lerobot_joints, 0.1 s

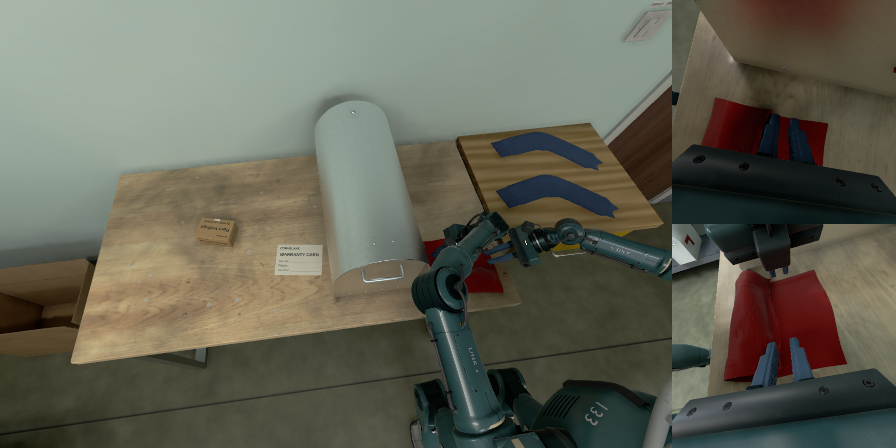R joints 79 40 -91 89 -61 46 -54, 509 -41 843, 5 74 -67, 100 -6 1, 18. L joints 101 7 -119 71 95 -91 -33, 532 122 839, 2 45 -89, 100 -4 0, 14. Torso joints 305. Base. Camera 206 471 1728, 48 -6 -87, -15 -99 -1
{"right_j1.pos": 78.7, "right_j2.pos": 39.6, "right_j3.pos": -91.5, "right_j4.pos": 89.5, "right_j5.pos": -61.4, "right_j6.pos": 45.9, "right_j7.pos": -54.2, "right_grip.pos": 17, "left_j1.pos": 100.6, "left_j2.pos": 7.4, "left_j3.pos": -118.8, "left_j4.pos": 70.5, "left_j5.pos": 94.7, "left_j6.pos": -90.9, "left_j7.pos": -33.1, "left_grip.pos": 13, "t1.pos": 305.0, "forward.pos": 0.0, "left.pos": 0.0, "turn_left.pos": 0.0}

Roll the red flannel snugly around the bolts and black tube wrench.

{"right_j1.pos": 80.6, "right_j2.pos": 36.1, "right_j3.pos": -88.7, "right_j4.pos": 81.5, "right_j5.pos": -58.4, "right_j6.pos": 51.5, "right_j7.pos": -56.8, "right_grip.pos": 29, "left_j1.pos": 101.5, "left_j2.pos": 5.4, "left_j3.pos": -117.1, "left_j4.pos": 63.1, "left_j5.pos": 95.3, "left_j6.pos": -93.8, "left_j7.pos": -38.8, "left_grip.pos": 29, "t1.pos": 304.7, "forward.pos": 0.0, "left.pos": 0.1, "turn_left.pos": 0.0}
